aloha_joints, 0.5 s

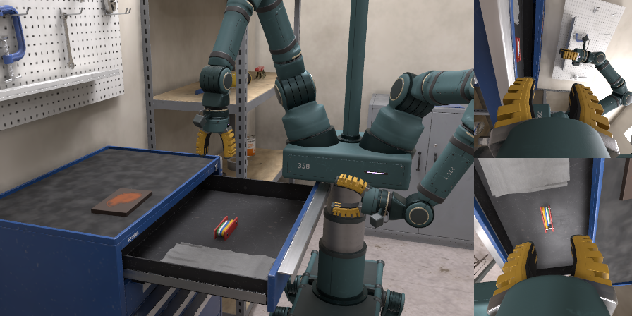R joints -25 19 -47 126 -10 34 -12, 415 -319 241, 0 -1 -100, 1 -100 1, 51. L joints 22 63 7 119 -109 -69 90, 413 12 159, 0 -100 9, 0 9 100, 52. Torso joints 223. Camera 1574 128 604, -91 -30 -29, -32 95 0
[0.392, 1.098, 0.116, 2.080, -1.909, -1.205, 1.576, 0.59, -0.436, 0.335, -0.827, 2.198, -0.174, 0.588, -0.216, 0.59, 0.223]

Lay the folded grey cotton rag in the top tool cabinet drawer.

done
